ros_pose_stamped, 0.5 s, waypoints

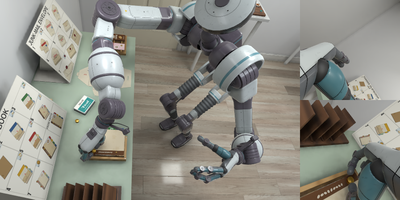R 836 141 831, 0 -1 -100, 99 16 0, 8, tips 18 37 133, 34 75 136, 9 55 94. L 515 418 1033, 65 -76 8, -75 -65 -13, 119, tips 21 13 152, 30 -130 154, 6 -130 154. Base. Camera 928 509 1773, -41 -42 -81, -84 52 15
right_pose: {position: {x: 0.8363, y: 0.1413, z: 0.8314}, orientation: {x: 0.646, y: 0.763, z: -0.003, w: 0.003}}
right_gripper: {position: 0.0075}
right_thumb: {thumb_x: 0.0179, thumb_y: 0.0368, thumb_z: 0.1328}
right_index: {index_x: 0.0338, index_y: 0.0746, index_z: 0.1356}
right_middle: {middle_x: 0.0089, middle_y: 0.0548, middle_z: 0.0940}
left_pose: {position: {x: 0.5153, y: 0.4184, z: 1.0329}, orientation: {x: 0.596, y: -0.326, z: 0.686, w: 0.262}}
left_gripper: {position: 0.1190}
left_thumb: {thumb_x: 0.0214, thumb_y: 0.0135, thumb_z: 0.1519}
left_index: {index_x: 0.0299, index_y: -0.1296, index_z: 0.1536}
left_middle: {middle_x: 0.0058, middle_y: -0.1301, middle_z: 0.1545}
base: {forward: 0.0000, left: 0.0000, turn_left: 0.000}

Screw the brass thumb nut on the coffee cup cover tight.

right_pose: {position: {x: 0.8367, y: 0.1413, z: 0.8314}, orientation: {x: 0.646, y: 0.763, z: -0.003, w: 0.003}}
right_gripper: {position: 0.0000}
right_thumb: {thumb_x: 0.0164, thumb_y: 0.0473, thumb_z: 0.1319}
right_index: {index_x: 0.0346, index_y: 0.0624, index_z: 0.1333}
right_middle: {middle_x: 0.0089, middle_y: 0.0548, middle_z: 0.0934}
left_pose: {position: {x: 0.5154, y: 0.4184, z: 1.0328}, orientation: {x: 0.596, y: -0.326, z: 0.686, w: 0.262}}
base: {forward: 0.0000, left: -0.0001, turn_left: 0.000}
